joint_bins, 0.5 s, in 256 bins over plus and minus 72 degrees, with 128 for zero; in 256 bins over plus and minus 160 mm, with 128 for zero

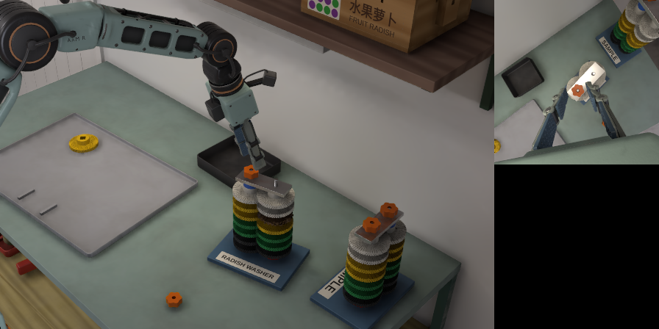R joints 3 36 -9 77 4 50 6, 675 -107 274, 27 -8 -96, -30 -95 0, 45. Torso joints 424. Base. Camera -165 -939 1116, 57 57 -59, 71 -70 0

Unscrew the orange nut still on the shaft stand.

128 131 128 131 128 123 128 83 128 128 128 128
